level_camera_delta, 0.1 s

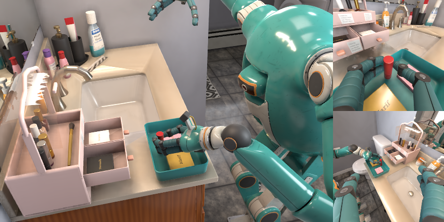R 6 329 964, -33 49 -81, -94 -9 33, 126, tips 0 -75 146, 12 74 147, -12 74 147. L -42 575 657, -79 38 48, 52 1 86, 17, tips 0 17 145, 12 -17 146, -12 -17 146. Camera 642, -3 59 81, 100 5 0

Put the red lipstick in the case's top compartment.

R500500500 L489469499500499500485t500493497i500506498m500506498
